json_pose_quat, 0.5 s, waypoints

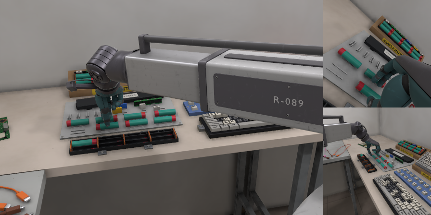R 742 252 28, 0 -1 -100, 95 -31 0, 28, tips 15 26 121, 24 69 123, 7 70 123, -9 31 78, -18 32 70. Base. Camera -117 513 494, 80 -41 -44, -47 -88 -4
{"arm": {"position": [0.742, 0.252, 0.028], "rotation": [0.003, 0.810, 0.586, -0.003], "gripper": 0.028, "thumb": [0.015, 0.026, 0.121], "index": [0.024, 0.069, 0.123], "middle": [0.007, 0.070, 0.123], "ring": [-0.009, 0.031, 0.078], "little": [-0.018, 0.032, 0.070]}, "base": [0.000, 0.000, 0.000]}

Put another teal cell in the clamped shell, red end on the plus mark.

{"arm": {"position": [0.741, 0.252, 0.010], "rotation": [0.003, 0.811, 0.585, -0.003], "gripper": 0.025, "thumb": [0.015, 0.029, 0.121], "index": [0.024, 0.066, 0.123], "middle": [0.007, 0.066, 0.123], "ring": [-0.009, 0.031, 0.076], "little": [-0.018, 0.032, 0.071]}}
